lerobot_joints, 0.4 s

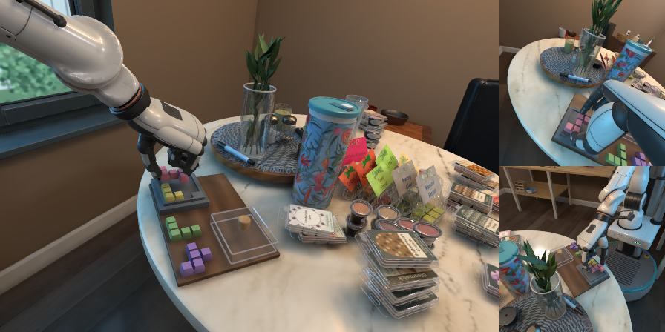R joints -1 -4 127 -16 22 33, 594 33 72, 9 24 -97, 91 -41 -1, 28, tips 22 34 176, 21 103 178, 9 64 89, -14 60 80, -31 59 72. Torso joints 322. Camera 268 -424 401, 70 53 -49, 65 -75 11
{"j1.pos": -0.8, "j2.pos": -4.3, "j3.pos": 126.8, "j4.pos": -16.2, "j5.pos": 22.2, "j6.pos": 33.2, "grip.pos": 21, "thumb_x.pos": 21.5, "thumb_y.pos": 33.9, "thumb_z.pos": 176.2, "index_x.pos": 21.3, "index_y.pos": 102.7, "index_z.pos": 177.9, "middle_x.pos": 9.2, "middle_y.pos": 64.0, "middle_z.pos": 88.6, "ring_x.pos": -14.1, "ring_y.pos": 60.5, "ring_z.pos": 80.0, "little_x.pos": -31.3, "little_y.pos": 59.4, "little_z.pos": 72.2, "t1.pos": 322.0}

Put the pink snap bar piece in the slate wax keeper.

{"j1.pos": -1.1, "j2.pos": -3.3, "j3.pos": 128.4, "j4.pos": -18.5, "j5.pos": 18.9, "j6.pos": 37.3, "grip.pos": 10, "thumb_x.pos": 22.3, "thumb_y.pos": 47.1, "thumb_z.pos": 173.3, "index_x.pos": 22.6, "index_y.pos": 88.8, "index_z.pos": 175.5, "middle_x.pos": 9.2, "middle_y.pos": 64.0, "middle_z.pos": 88.5, "ring_x.pos": -14.2, "ring_y.pos": 59.9, "ring_z.pos": 80.5, "little_x.pos": -30.7, "little_y.pos": 59.4, "little_z.pos": 72.1, "t1.pos": 322.0}
